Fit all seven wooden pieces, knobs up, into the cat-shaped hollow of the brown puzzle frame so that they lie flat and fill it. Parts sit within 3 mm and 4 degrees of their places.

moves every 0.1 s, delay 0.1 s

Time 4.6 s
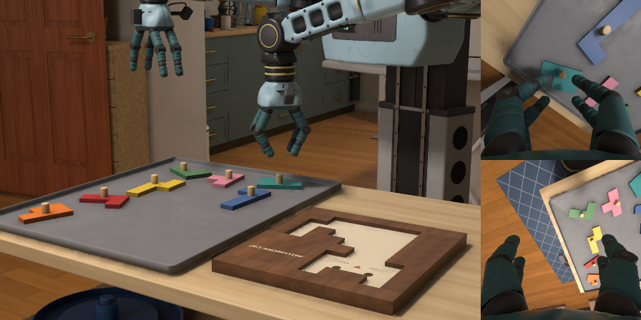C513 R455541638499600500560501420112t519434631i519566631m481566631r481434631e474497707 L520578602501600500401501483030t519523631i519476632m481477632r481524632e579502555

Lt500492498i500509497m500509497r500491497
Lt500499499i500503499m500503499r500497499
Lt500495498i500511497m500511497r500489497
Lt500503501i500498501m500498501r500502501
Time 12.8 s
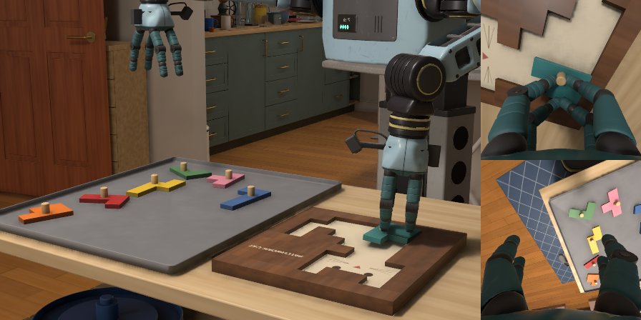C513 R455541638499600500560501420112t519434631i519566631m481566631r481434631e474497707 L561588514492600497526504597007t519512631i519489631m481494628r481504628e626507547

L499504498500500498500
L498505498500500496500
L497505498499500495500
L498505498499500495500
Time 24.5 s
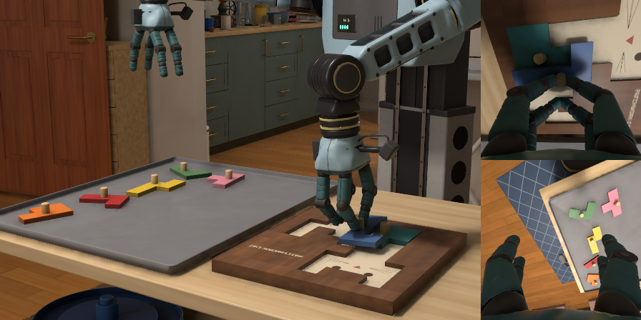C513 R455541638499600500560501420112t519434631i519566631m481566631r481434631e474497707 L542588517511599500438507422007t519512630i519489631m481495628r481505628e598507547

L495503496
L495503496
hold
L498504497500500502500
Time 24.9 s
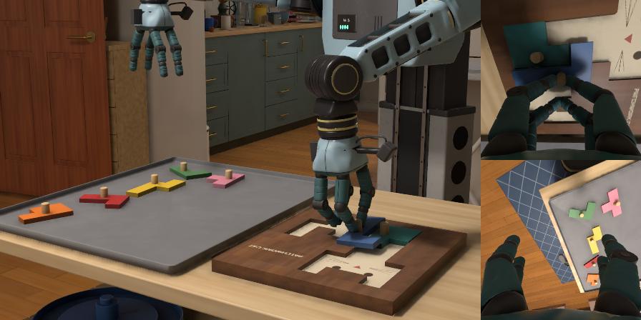C513 R455541638499600500560501420112t519434631i519566631m481566631r481434631e474497707 L541588516511599500438507422007t519512630i519489631m481495628r481505628e597508547

L499505497500500504500t500478488i500533479m500524484r500477484
L500506497501500505500
L501506497501500505500
L501506498
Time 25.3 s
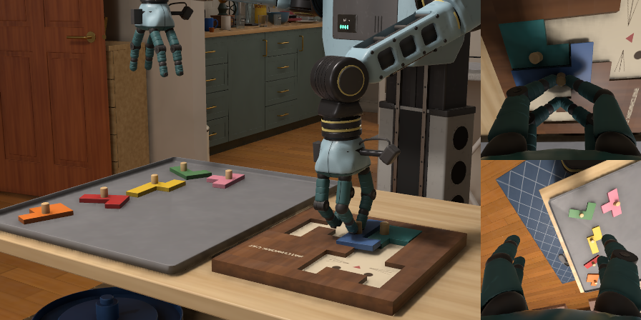C513 R455541638499600500560501420112t519434631i519566631m481566631r481434631e474497707 L541589516506600500438504422007t519512630i519489631m481495628r481505628e599508547

L501505498500500502500
hold
L499503498
hold
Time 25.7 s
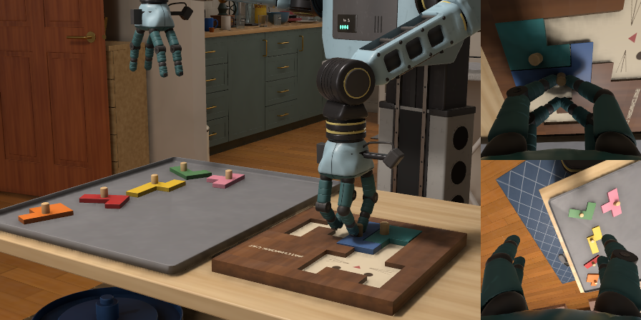C513 R455541638499600501560501420112t519434631i519566631m481566631r481434631e474497707 L541590517504600500438502422007t519512630i519489631m481495628r481505628e601508547

L499503498501500500500
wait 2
Lt500483492i500526486m500519489r500481489
Lt500494498i500510496m500507497r500493497
Lt500501500i500499500m500499500r500501500
Lt500503500i500497500m500497500r500503500
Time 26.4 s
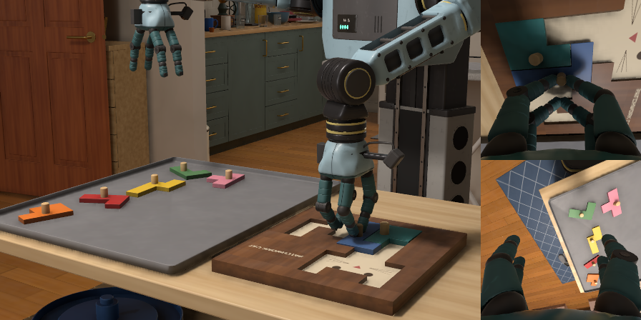C513 R455541638499600500560501420112t519434631i519566631m481566631r481434631e474497707 L542590517504600500438502422008t519513631i519488631m481494628r481506628e601508547

Li500497500
hold
L499501497t500504500i500495500m500494500r500506500
L499491497t500505500i500495500m500492502r500509502
L499480497m500491502r500509502
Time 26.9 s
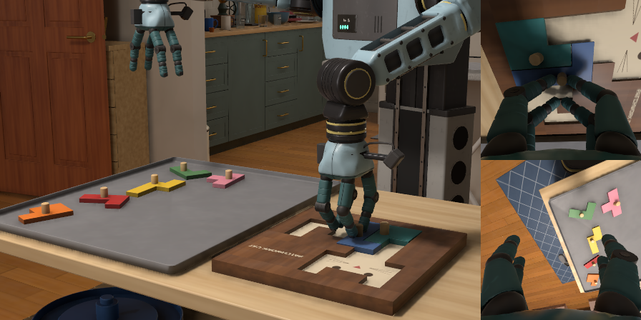C513 R455541638499600500560501420112t519434631i519566631m481566631r481434631e474497707 L542590517504600500438503422016t519516631i519485631m481491628r481509628e601508547

L499473497t500501500m500493502r500507502
L498474498
L498483498i500499500m500497501r500503501
hold
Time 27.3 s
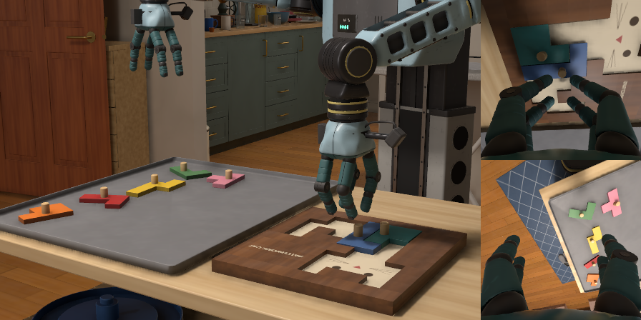C513 R455541638499600500560501420112t519434631i519566631m481566631r481434631e474497707 L542581517503600500438502422023t519520631i519481631m481482630r481518630e604504546

L499500497
hold
hold
B500499499
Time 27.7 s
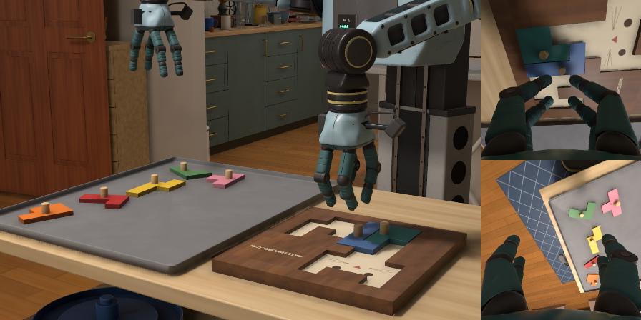C513 R455541638499600501560501420112t519434631i519566631m481566631r481434631e474497707 L542578517504600500438502422023t519520631i519480631m481481631r481519631e604504546

B504494491
B510483476
B516470460
B521459448
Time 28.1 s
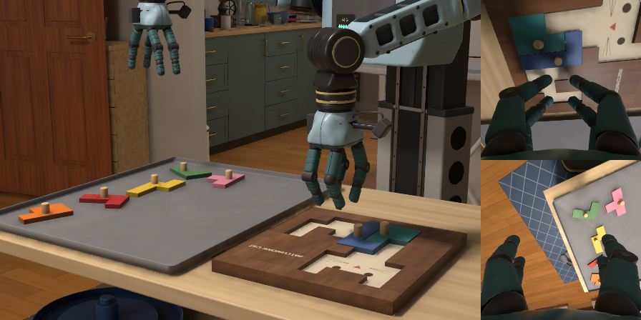C513 R452541643498600501557502418112t519434631i519566631m481566631r481434631e472497713 L534579519503600501435502424023t519520631i519480631m481481631r481519631e596504547

B525453440
B526451436
B524453437
B519460442
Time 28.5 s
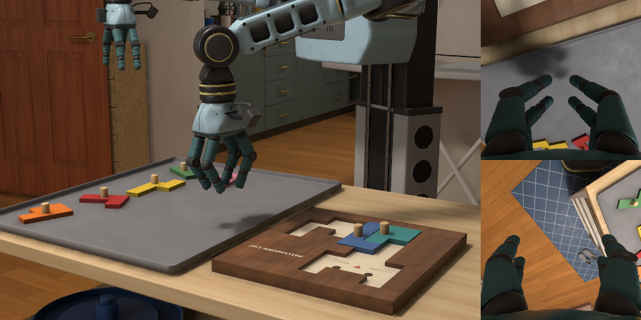C513 R428542681499600500541501409112t519434631i519566631m481566631r481434631e462497743 L487578544504600499423503437023t519520631i519480631m481481631r481519631e555504559

B514469454
B509480470
B504492487
hold
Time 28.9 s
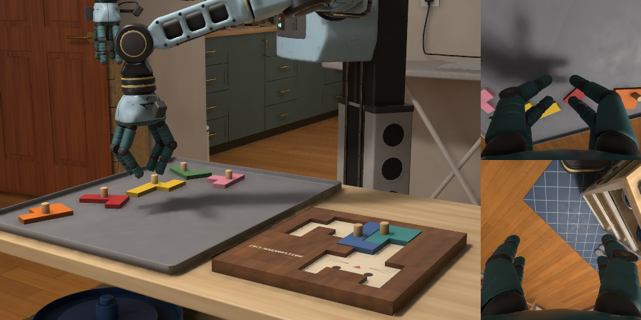C513 R417541710499600500528501404112t519434631i519566631m481566631r481434631e458496768 L456578567504600499415503448023t519520631i519480631m481481631r481519631e526504572

hold
L496503498
hold
hold
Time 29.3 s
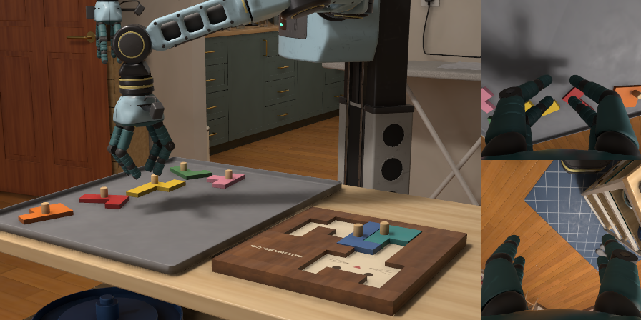C513 R418541709499600501528502404112t519434631i519566631m481566631r481434631e459497768 L456579566503600499414503448023t519520631i519480631m481481631r481519631e524504572

L497502499
hold
hold
L488505505500512501500
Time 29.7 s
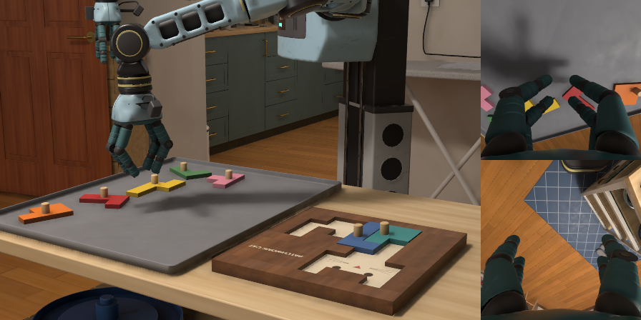C513 R417541711499600501528501404112t519434631i519566631m481566631r481434631e458497768 L456578567503600499414502448023t519520631i519480631m481481631r481519631e524504573

L477507514501526501500
L466508524501540501500
R498502499 L460509527501545502500
L462507525501540502500
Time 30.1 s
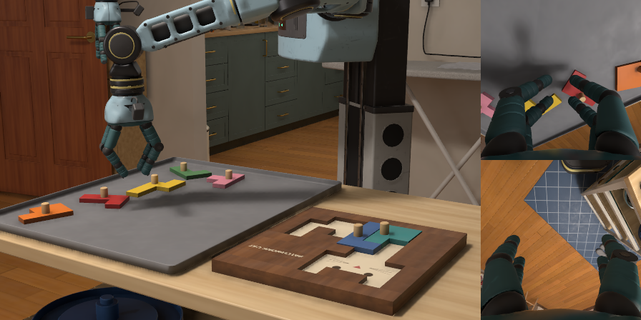C513 R417541711499600501528501404112t519434631i519566631m481566631r481434631e458497768 L450580572502600499404502473023t519520631i519480631m481481631r481519631e519505576

L470505519501530502500
L481502511501517501500
L490502504
hold
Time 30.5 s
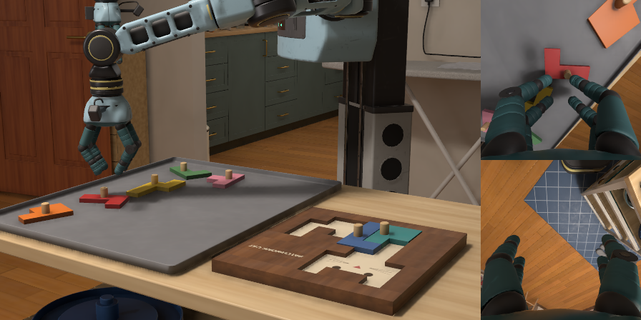C513 R417541711499600501528501404112t519434631i519566631m481566631r481434631e458497768 L439581580500600500401500513023t519520631i519480631m481481631r481519631e511508582

hold
hold
L493508501
L490513504
L490517504
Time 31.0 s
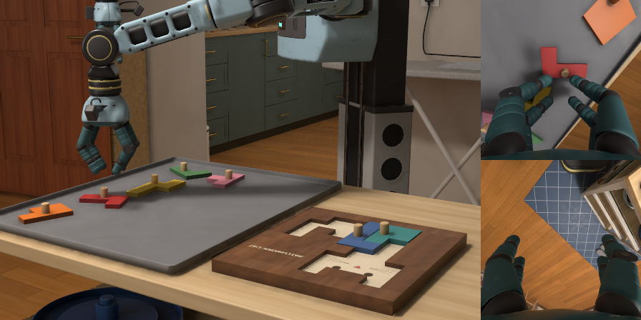C513 R417541710499600501528501404112t519434631i519566631m481566631r481434631e458497768 L438582581500600500401500515023t519520631i519480631m481481631r481519631e509509584

L493517501
L495518498
L496518498t500501500
L496517498t500497499i500507498m500507498r500493498
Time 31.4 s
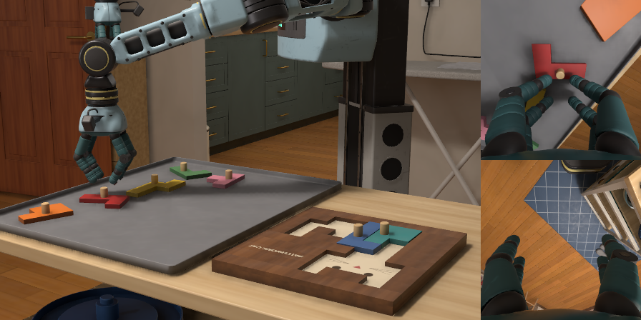C513 R417541711499600501528501404112t519434631i519566631m481566631r481434631e458497768 L437587582500600500401500515023t519520631i519480631m481481631r481519631e507512585

L496513498t500496500i500504500m500505500r500496500
L496509497i500504500r500496500
L496506497t500497501i500503501m500503501r500497501
Lt500497501i500503501m500504501r500496501
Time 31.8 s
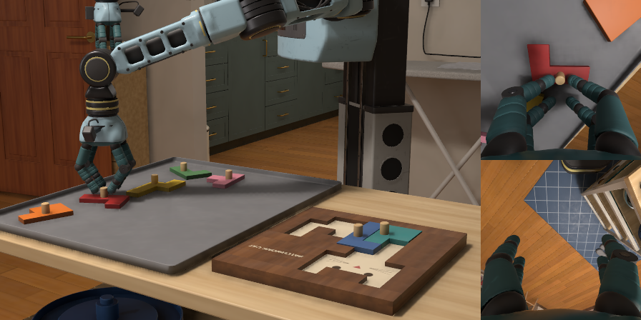C513 R417541711499600501528501404112t519434631i519566631m481566631r481434631e458497768 L437591582500600500401500514016t519516630i519484630m481485631r481515630e507514586

Lt500496500i500504500m500505500r500496500
L496503498t500495500i500505500r500496500
Lt500493497i500511495m500510495r500490495
Lt500484491i500526486m500524486r500476486
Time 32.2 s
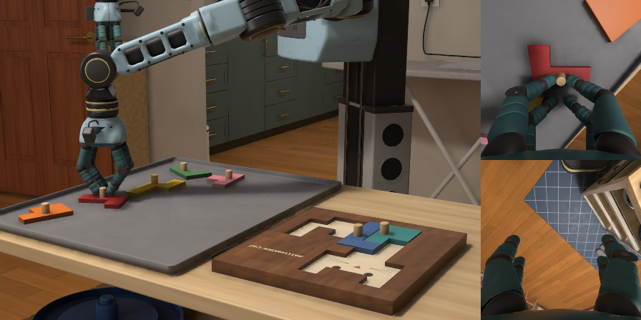C513 R417541711499600501528501404112t519434631i519566631m481566631r481434631e458497768 L437591582500600500401500514011t519513631i519486631m481490631r481511631e507514587

L497502498t500478487i500534478m500530479r500470480
L497494498t500480489i500531481m500524484r500476484
L497485498t500482491i500529483m500522486r500478486
L497475498t500487495i500522489m500515492r500485492
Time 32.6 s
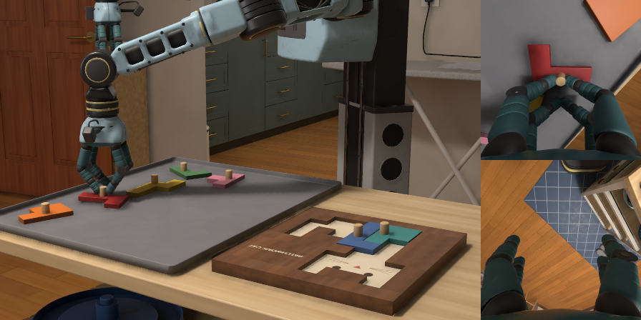C513 R417541710499600501528501404112t519434631i519566631m481566631r481434631e458497768 L437590582500600500401500515007t519511630i519488631m481495628r481505628e507514586

L497470498t500491497i500517492m500511495r500489495
L497474498t500489496i500519491m500513494r500487494
L497482497t500486494i500523488m500516491r500484491
L497492498t500487494i500520490m500515492r500486492
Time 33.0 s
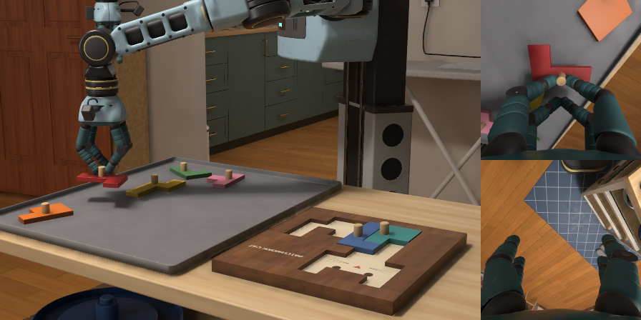C513 R417541711499600501528501404112t519434631i519566631m481566631r481434631e458497768 L437580582500600500401500514008t519512630i519488631m481495629r481506629e509508584

L497498498t500490496i500516493m500510495r500490495
hold
Lt500491497
L497502498
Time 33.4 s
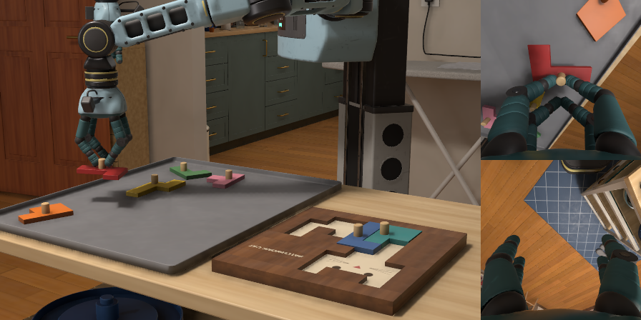C513 R417541710499600501528501404112t519434631i519566631m481566631r481434631e458497768 L437578582500600500401500514008t519512630i519488631m481495629r481506629e509507583

L499502497
L509501491500496500500
L521500483500492500500i500515493m500509496r500491496e528482478
L537499473500485500500
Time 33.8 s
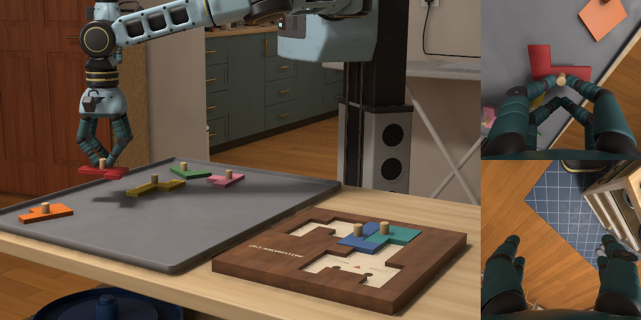C513 R417541711499600501528501404112t519434631i519566631m481566631r481434631e458497768 L438577581500600500401500513008t519512631i519488631m481495629r481506629e510507582

L549499465501480500500i500516493m500510495r500490495
L558500460501477501500t500488495i500519491m500513493r500487493
L562501458500476500500t500487494i500522489m500516491r500484491
L564502457500476500500t500485493i500524487m500518489r500482490
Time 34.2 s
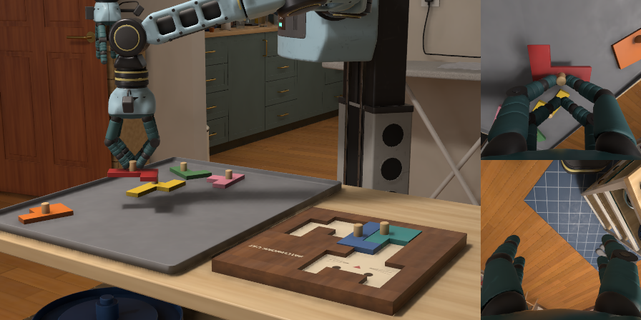C513 R417541710499600501528501404112t519434631i519566631m481566631r481434631e458497768 L455576570499600499400498491008t519512631i519488631m481495629r481506629e527503571

L565503457500476499500t500483492i500527485m500520488r500480488
L565503457500476499500t500481491i500530482m500523485r500477485
L565503457500476499500i500531481m500524485
L565503456500476500500r500477485
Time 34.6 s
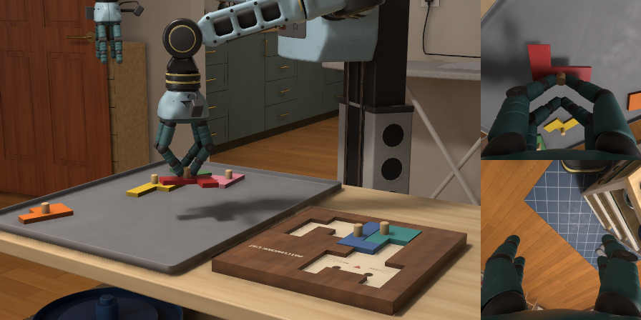C513 R417541711499600501528501404112t519434631i519566631m481566631r481434631e458497768 L479576556498600498407497463007t519512630i519488631m481495629r481505628e550504565

L565503456500476499500i500530481m500523485
L564504456500476499500
L561504457500476499500e555515515
L554506463500477499500
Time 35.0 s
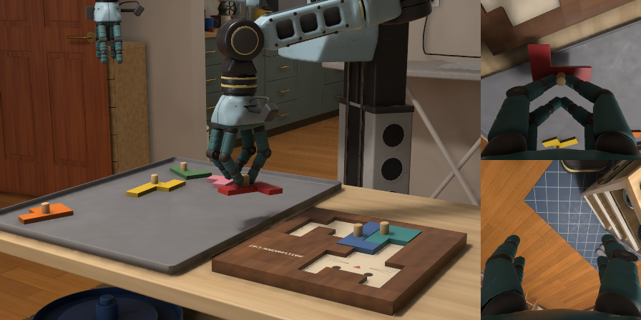C513 R417541711499600501528501404112t519434631i519566631m481566631r481434631e458497768 L505576539498600497425496434007t519512630i519488631m481495629r481505628e574508567

L544508470500480499500
L531509478500485499500
L519511484500490499500
L509516491500495499500t500487494i500522488m500516491r500484491
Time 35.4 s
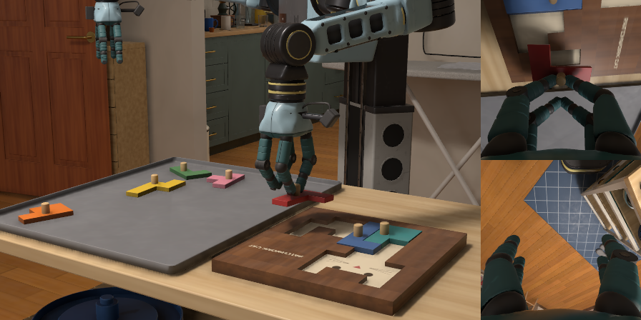C513 R417541710499600501528501404112t519434631i519566631m481566631r481434631e458497768 L520577530499600496441496420007t519512630i519488631m481495629r481505628e580511569

L503521495t500493497i500514493m500508496r500492496
L499522497
L498519498t500491497i500517492m500510495r500490495
L498513498t500488495i500521490m500514492r500486493
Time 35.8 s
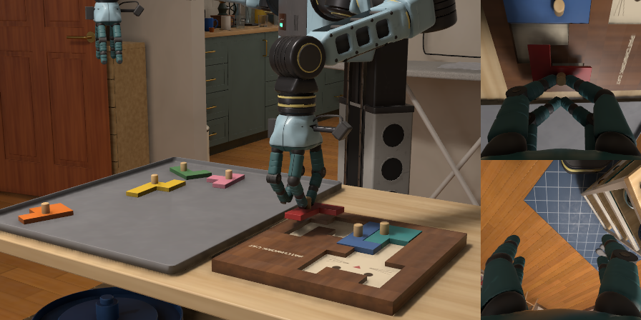C513 R417541711499600501528501404112t519434631i519566631m481566631r481434631e458497768 L523583528500600496445496417008t519513630i519488631m481495629r481506629e580511569

Li500519491m500513493r500487493
Lt500491496i500516493m500510495r500490495
hold
Lt500491497
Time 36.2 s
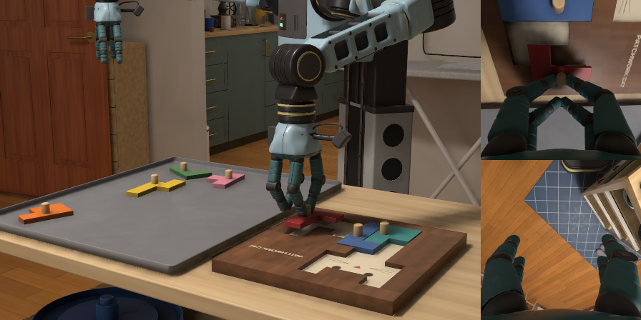C513 R417541711499600501528501404112t519434631i519566631m481566631r481434631e458497768 L523585528500600495444496417008t519513630i519488631m481495629r481506629e579510569

hold
L498506499500499500500
L499508499500499501500
L499509499
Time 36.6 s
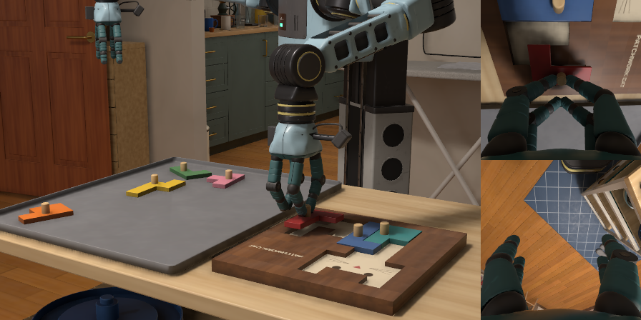C513 R417541711499600501528501404112t519434631i519566631m481566631r481434631e458497768 L522585528500600495445496417008t519513631i519488631m481495629r481506629e579510569

L499509498
L498508498
L498507499
L497505501
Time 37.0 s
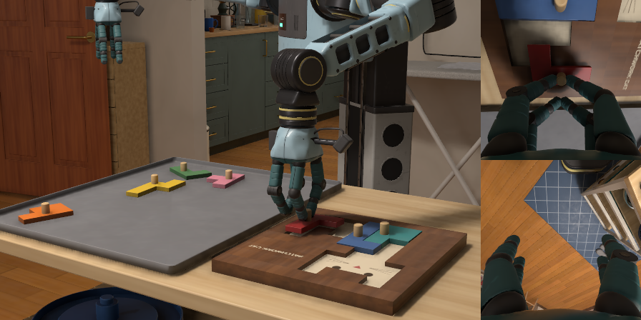C513 R417541711499600501528501404112t519434631i519566631m481566631r481434631e458497768 L523587528499600495445495416008t519513631i519488631m481495629r481506629e579510569

L497504502i500515494m500509496r500491496
L498504502
L498505500
L498506498502500499500
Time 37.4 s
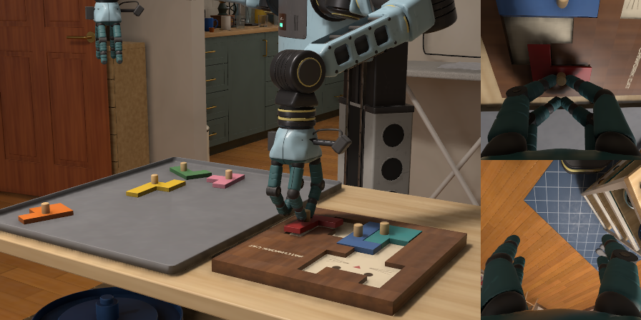C513 R417541711499600501528501404112t519434631i519566631m481566631r481434631e458497768 L522587529499600495445495417008t519513631i519488631m481494629r481506629e580511569

L498507498504500499500t500489495i500517492m500512494r500488494
L497508497506500499500t500487494i500519490m500514492r500486492
L497508497506500499500t500489495i500517491m500512494r500488494
L497508496505500498500t500487495i500519490m500514492r500486493
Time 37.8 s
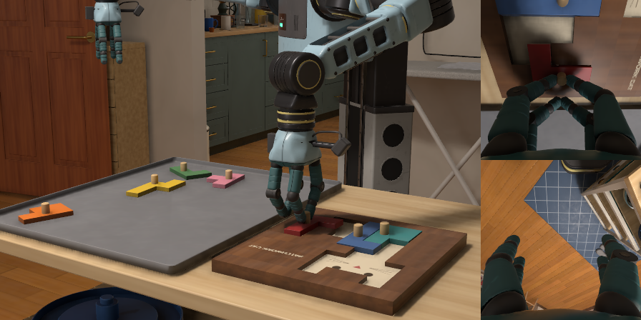C513 R417541710499600501528501404112t519434631i519566631m481566631r481434631e458497768 L522588529500600498445498416008t519513631i519489631m481495629r481506629e578510569

L497508496t500491497i500514494m500509496r500491496
hold
Li500515493
Lt500489496i500519491m500512494r500488494
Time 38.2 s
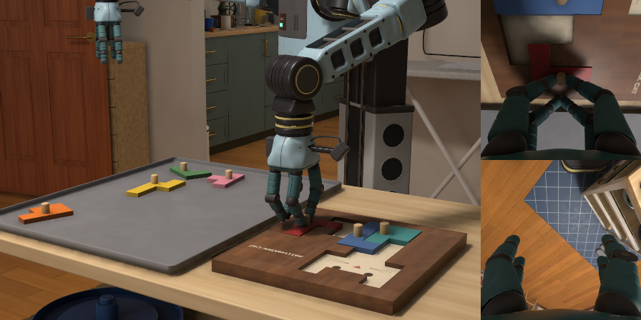C513 R417541711499600501528501404112t519434631i519566631m481566631r481434631e458497768 L522589528502600501445502416008t519512630i519488631m481495629r481506629e575510568

Lt500487495i500521489m500515492r500485492
Lt500486494i500524487m500518490r500482490
Lt500489495i500520490m500514492r500486492
Lt500496499i500507498m500505498r500495498
Lt500501500i500499500m500499500r500501500
Lt500503500i500497500m500496500r500504500
Lt500503500i500497500
hold
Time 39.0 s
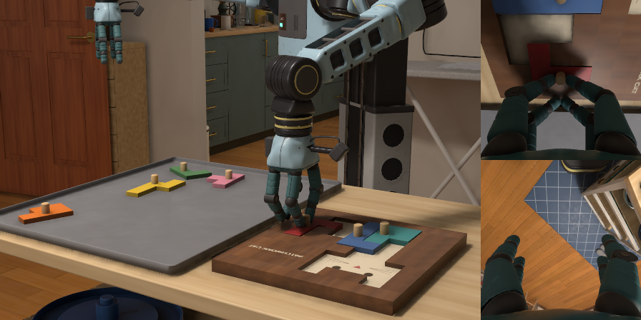C513 R417541710499600501528501404112t519434631i519566631m481566631r481434631e458497768 L522590528502600501445502416014t519515631i519485631m481492629r481509629e574510567

Lt500501500
Lm500496501r500503501
L498503498t500504500i500496500m500492501r500507501
L498493498m500491502r500508502
L499481498m500493501r500507501
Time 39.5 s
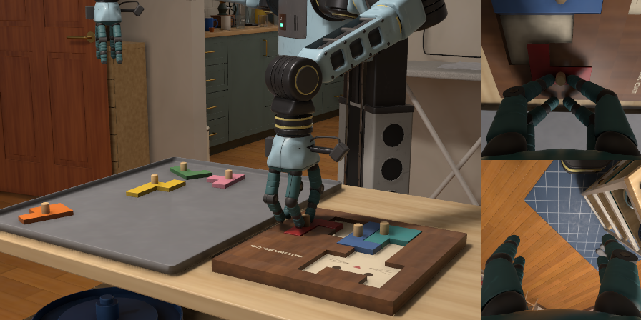C513 R417541711499600501528501404112t519434631i519566631m481566631r481434631e458497768 L522590528502600501445502416017t519516631i519483631m481488630r481512629e575510567

L499474498m500495501r500505501
L499475498e523506509
L498484498
hold
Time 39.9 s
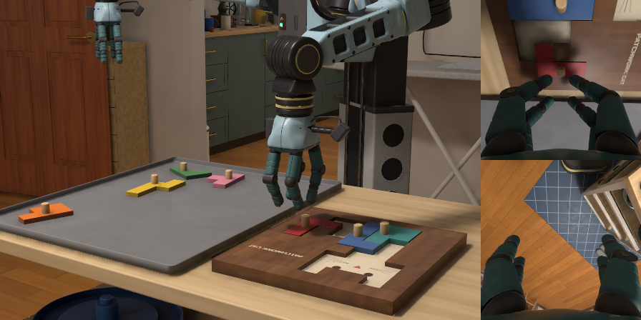C513 R417541711499600501528501404112t519434631i519566631m481566631r481434631e458497768 L522579528501600501445502416023t519519631i519480631m481481631r481519631e578510569

hold
hold
hold
hold
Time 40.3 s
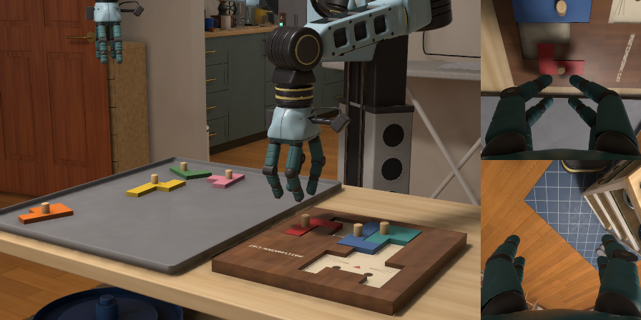C513 R417541710499600501528501404112t519434631i519566631m481566631r481434631e458497768 L522578528502600501445502416023t519520631i519480631m481480631r481519631e578510569

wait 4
L498504499 B501499496
B505496483
B511492466
B516488452
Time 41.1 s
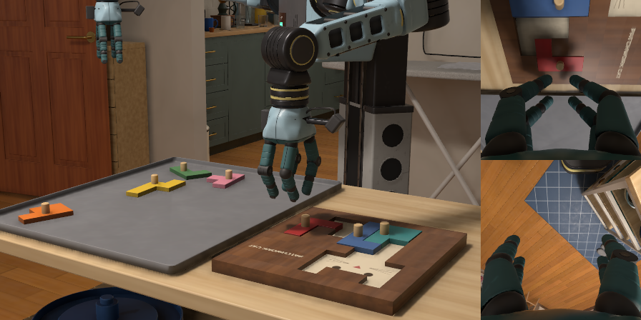C513 R417541714499600501526502403112t519434631i519566631m481566631r481434631e459497771 L518579529501600502443502418023t519520631i519480631m481480631r481519631e575510569

B520486442
B521485436
B521484436
B519486442
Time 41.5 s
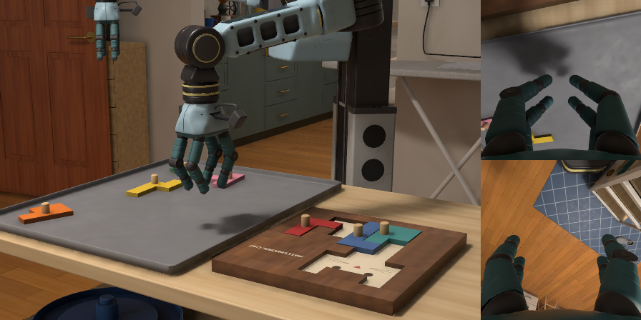C513 R412542741499600501509501400112t519434631i519566631m481566631r481434631e464497790 L480578543502600501430502428023t519520631i519480631m481480631r481519631e544510571

B515489452
B510492467
B505496484
hold
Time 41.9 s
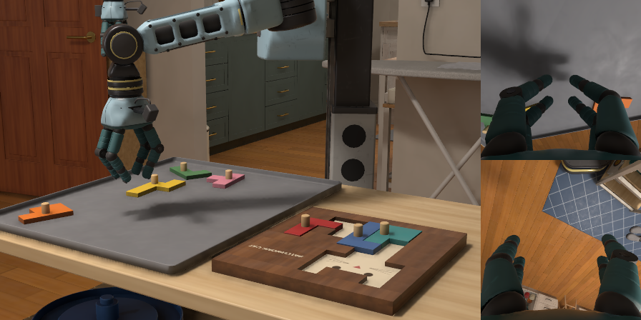C513 R413542765499600501494501400112t519434631i519566631m481566631r481434631e471497806 L451578559502600501421502439023t519520631i519480631m481480631r481519631e518510578

L498505497
hold
hold
hold
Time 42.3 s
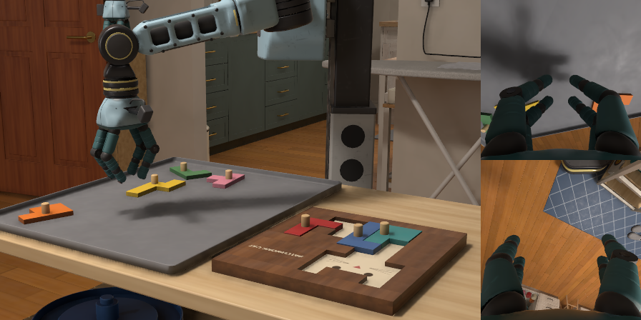C513 R413541766499600501494501400112t519434631i519566631m481566631r481434631e471497806 L450579559502600501420502440023t519520631i519480631m481480631r481519631e517510578

hold
hold
hold
R498501498 L489504497500508500500
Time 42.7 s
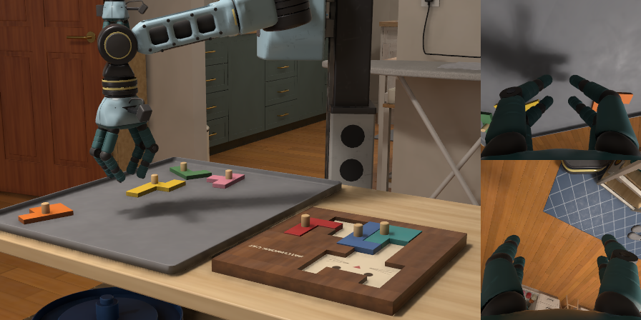C513 R413541766499600501494501400112t519434631i519566631m481566631r481434631e471497806 L450578559502600501420502440023t519520631i519480631m481480631r481519631e517510578

L479505496500516500500
L467507495500528500500
L459508493501536500500
L453508492501541501500
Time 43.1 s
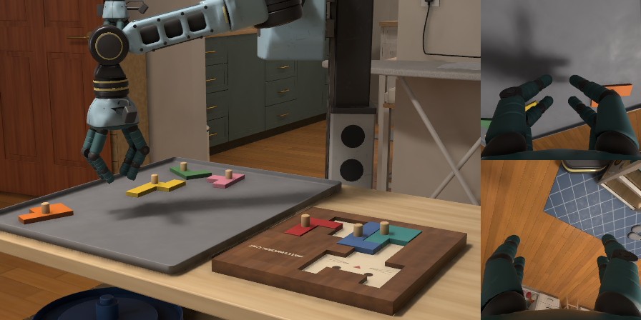C513 R413541766499600501494501400112t519434631i519566631m481566631r481434631e471497806 L445579558502600500411502454023t519520631i519480631m481480631r481519631e510508578

L451508491500542501500
L453507491500540501500
L457507491500536501500
L464506491500527501500
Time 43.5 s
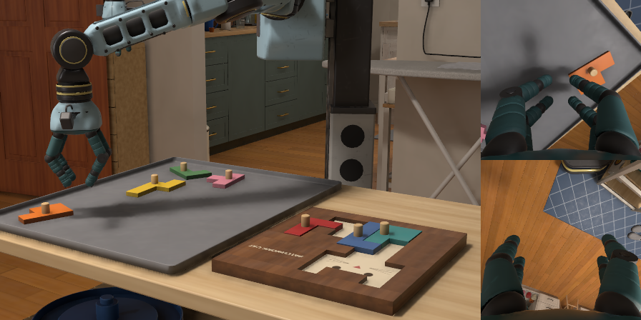C513 R413541766499600501494501400112t519434631i519566631m481566631r481434631e471497806 L429580556501600500400501503023t519520631i519480631m481480631r481519631e491506583

L471505491500519500500
L481503492499510500500
hold
L493503494
